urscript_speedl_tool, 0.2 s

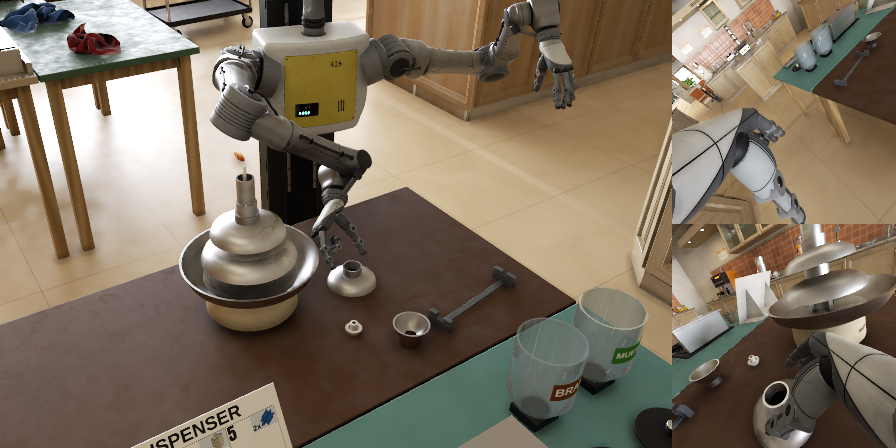R 47 957 1327, 51 62 -60, -76 0 -65, 54, tips 11 3 134, 17 98 136, 7 47 80, -11 44 71. L 603 729 1791, 0 100 0, -35 0 94, 104, tips 9 10 133, 25 -112 135, 7 -113 135, -11 -113 131. Base. Camera 1022, 1 55 84, 100 -2 0

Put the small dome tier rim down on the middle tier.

speedl(in_tool([-0.023, 0.001, 0.077, 0.00, 0.00, 0.00]), a=5) # right
rq_move(156) # right
set_thumb([0.007, 0.033, 0.000]) # right
set_index([0.002, -0.036, 0.000]) # right
set_middle([0.000, 0.000, 0.000]) # right
set_ring([0.000, 0.000, 0.000]) # right
speedl(in_tool([0.000, 0.000, 0.000, 0.00, 0.00, 0.00]), a=5) # left
rq_move(0) # left
set_thumb([0.000, 0.000, 0.000]) # left
set_index([0.000, 0.000, 0.000]) # left
set_middle([0.000, 0.000, 0.000]) # left
set_ring([0.000, 0.000, 0.000]) # left
set_base([0.000, 0.000, 0.00])
